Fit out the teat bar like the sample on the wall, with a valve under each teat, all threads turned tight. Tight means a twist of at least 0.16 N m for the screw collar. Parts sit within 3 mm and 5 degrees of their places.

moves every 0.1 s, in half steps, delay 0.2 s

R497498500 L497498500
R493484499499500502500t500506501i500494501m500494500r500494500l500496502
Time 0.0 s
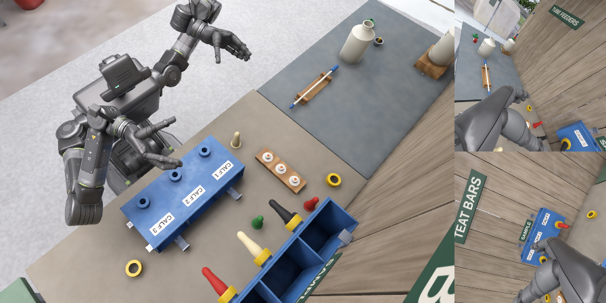C564 R470676343598483511515524404096t515488623i521606624m504606625r487607622l472604602e396732311 L511689432542519411412483455096t515512623i521394624m504394625r487393622l472396602e486716527

R490460496498498506500t500511501i500489501m500488500r500488500l500491504
R475444489495496512500t500511501i500488501m500488500r500488500 L494496500
R456442478493496518500t500506500i500495500m500495500r500495500
R435464462490496523500t500505500i500496500m500495500r500495500l501496502
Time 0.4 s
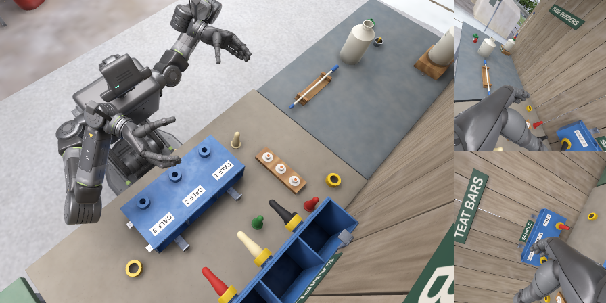C564 R469672343598486512515523404086t515496624i521597626m504598625r487598622l472598605e396729312 L511689432542519411412483455096t515512623i521394624m504394625r487393622l472396602e486716527

R417490449488494529500t500506501m500498500e429484484
R413514445485492535500t501519501i500490501m500494500r500497500e412494479
R414526449486492538500t500504500i500499500m500499500e394494479
R422534456486494538500t500512499i500494500m500496500e387492489
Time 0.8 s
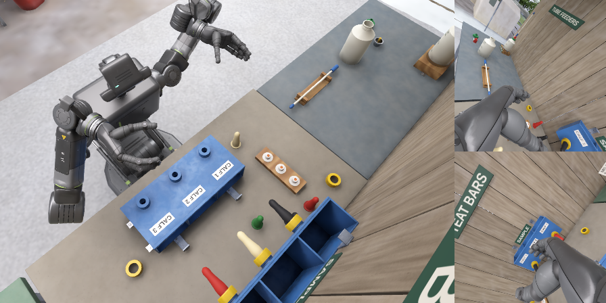C564 R457667335599504516515519403073t515504625i521591626m504592625r488592622l473593608e387723311 L511689432542519411412483455096t515512623i521394624m504394625r487393622l472396602e486716527

R426540460486496538500t499491499i500504499m500501500e396496494
R431542461486496538500e406498501
R435544462487494536500t500490500e418506503
R433544461487496536500e420506507
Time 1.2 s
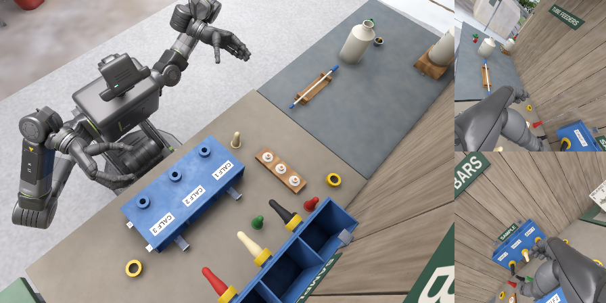C564 R441676326593531518515512402064t515510625i521588626m504590625r488591622l473593608e366722308 L511689432542519411412483455096t515512623i521394624m504394625r487393622l472396602e486716527

R433550461486496538500e420504513
R432552459484498537500e424508514
R429558460486498538500e437516511
R429562460485498535500
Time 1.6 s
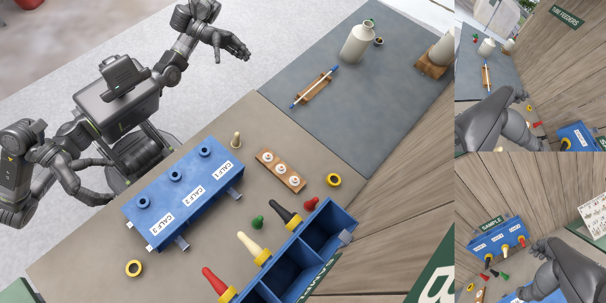C564 R428687317582555517516507401073t515503625i521591625m504591625r488591622l473593608e350723309 L511689432542519411412483455096t515512623i521394624m504394625r487393622l472396602e486716526

R432562459489500531500
R445554466492500522500
R460538476495500514500
R478520489496500507500
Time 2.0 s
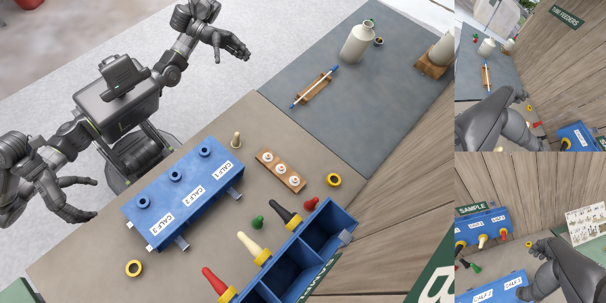C564 R414700309567573512515502401073t515503625i521591625m504591625r488591622l473593608e338728311 L511689432542519411412483455096t515512623i521394624m504394625r487393622l472396602e486716526

hold
R499500502499500502500
hold
hold
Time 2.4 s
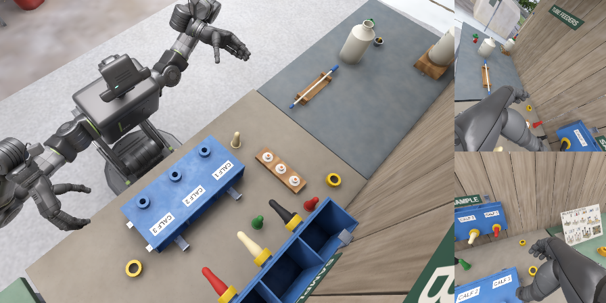C564 R410704306564576510516500401073t515503625i521591625m504591625r488591622l473593608e332732312 L510688432542519411412483455096t515512623i521394624m504394625r487393622l472396602e486716527

R500498500
hold
hold
R500496500
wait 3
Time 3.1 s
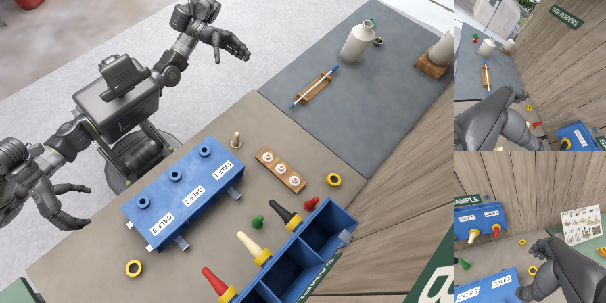C564 R410704306564577510516500401073t515503625i521591625m504591625r488591622l473593608e333732312 L510688432542519411412483455096t515512623i521394624m504394625r487393622l472396602e486716526

B500499502
B498492512
B495479529
B493466547
B492457559
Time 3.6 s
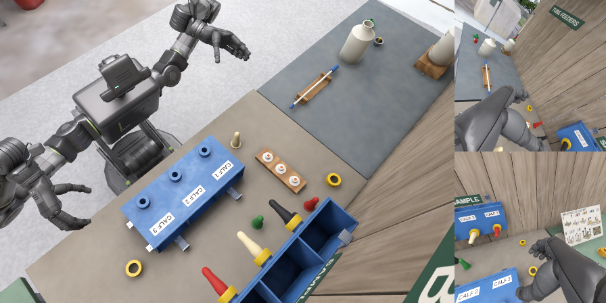C564 R411703306563577511517500401073t515503625i521591625m504591625r488591622l473593608e333732311 L510689433543519411413483454096t515512623i521394624m504394625r487393622l472396602e484716527

B491453563
B491456560
B493465549
B495477533
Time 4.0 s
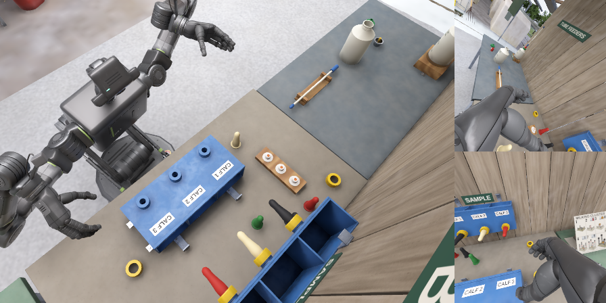C564 R417704301561576520532500405073t515503625i521591625m504591625r488591622l473593608e340732294 L496688441556519419421483441096t515512623i521394624m504394625r487393622l472396602e456715531

hold
hold
hold
hold
